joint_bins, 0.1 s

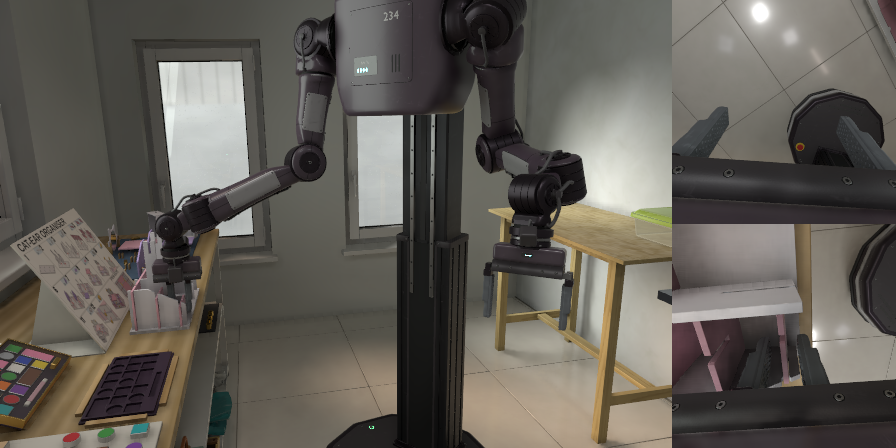R joints 10 -2 33 65 23 -71 76, 414 -411 790, 0 0 -100, -76 65 0, 26. L joints -30 -8 43 116 -62 -68 31, 245 370 903, 17 3 -99, 17 -99 0, 110. Torso joints 920. Base. Camera 1045 625 1251, -75 -62 -22, -64 77 -3

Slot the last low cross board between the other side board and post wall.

125 130 123 139 131 118 125 61 128 128 128 128 128 128 128 255 128 128 128 128
